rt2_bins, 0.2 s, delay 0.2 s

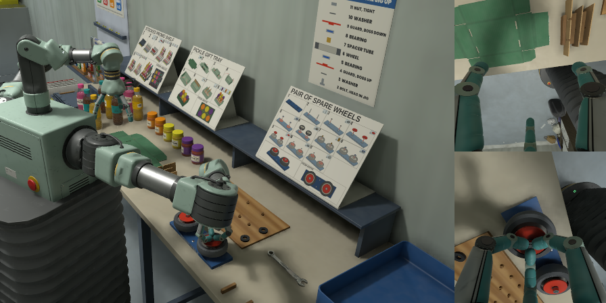R 261 -434 55, 0 0 -100, -24 97 0, 7, tips 0 -11 132, 10 6 133, -11 6 133. L 478 192 250, 0 0 -100, 0 -100 0, 142, tips 0 82 147, 71 -41 147, -71 -41 147. Base. Camera -640 -1026 923, 76 46 -46, 54 -84 4

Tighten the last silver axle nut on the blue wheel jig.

0 128 128 128 128 128 122 220 128 128 128 128 128 128 128 128 128 128 128 128 128 128 128 0 128 128 128 128 128 128 128 128 128 128 128 128
